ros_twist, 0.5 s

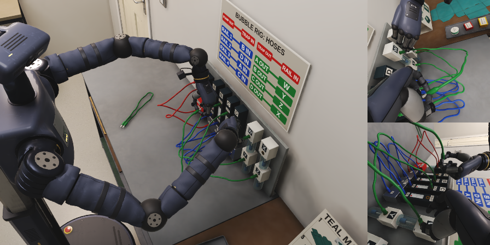R 720 -127 272, 73 9 -68, -12 99 0, 12, tips 15 28 125, 15 66 126, 6 44 73, -10 40 66, -22 40 58. L 623 44 271, -26 15 -95, -44 86 26, 0, tips 17 -36 106, 19 -56 108, 7 -45 63, -10 -43 56, -22 -42 51. Base. Camera 273 -831 1157, 22 67 -71, 95 -31 0

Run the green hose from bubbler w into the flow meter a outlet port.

right_twist: {linear: {x: -0.165, y: -0.020, z: 0.067}, angular: {x: 0.00, y: 0.00, z: 0.00}}
right_gripper: {position: 0.012}
right_thumb: {thumb_x: 0.000, thumb_y: 0.000, thumb_z: 0.000}
right_index: {index_x: 0.000, index_y: 0.000, index_z: 0.000}
right_middle: {middle_x: 0.000, middle_y: 0.000, middle_z: 0.003}
right_ring: {ring_x: 0.000, ring_y: 0.000, ring_z: 0.000}
right_little: {little_x: 0.001, little_y: -0.002, little_z: 0.003}
left_twist: {linear: {x: 0.000, y: 0.000, z: 0.000}, angular: {x: 0.00, y: 0.00, z: 0.00}}
left_gripper: {position: 0.000}
left_thumb: {thumb_x: 0.000, thumb_y: 0.000, thumb_z: 0.000}
left_index: {index_x: 0.000, index_y: 0.000, index_z: 0.000}
left_middle: {middle_x: 0.000, middle_y: 0.000, middle_z: 0.000}
left_ring: {ring_x: 0.000, ring_y: 0.000, ring_z: 0.000}
left_little: {little_x: 0.000, little_y: 0.000, little_z: 0.000}
cmd_vel: {linear: {x: 0.000, y: 0.000}, angular: {z: 0.000}}
